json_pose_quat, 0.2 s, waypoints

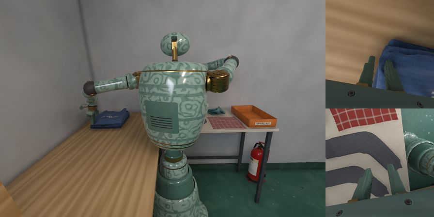R 459 -51 1058, -8 -11 -99, -92 -38 12, 30. L 41 734 866, -5 13 -99, 92 38 0, 20. Base. Camera -804 -314 1357, 86 40 -31, 41 -91 -4
{"right": {"position": [0.459, -0.051, 1.058], "rotation": [0.068, 0.831, -0.552, -0.003], "gripper": 0.030}, "left": {"position": [0.041, 0.734, 0.866], "rotation": [0.057, -0.555, -0.829, -0.040], "gripper": 0.020}, "base": [0.000, 0.000, 0.000]}

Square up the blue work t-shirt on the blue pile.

{"left": {"position": [0.041, 0.732, 0.887], "rotation": [0.059, -0.555, -0.829, -0.039], "gripper": 0.027}}
